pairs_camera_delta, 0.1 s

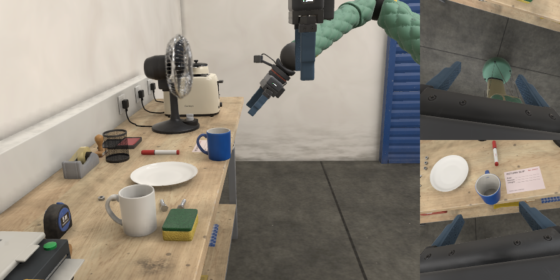R 135 -105 1349, -62 75 25, 4 -28 96, 110. L 159 -122 705, 5 96 28, 13 -28 95, 110. Camera 454, -5 -96 -28

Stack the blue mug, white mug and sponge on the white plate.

R: position x=-7 y=+22 z=+7 rotation rx=-0.2 ry=-1.5 rz=+3.3 | L: position x=+0 y=+0 z=+1
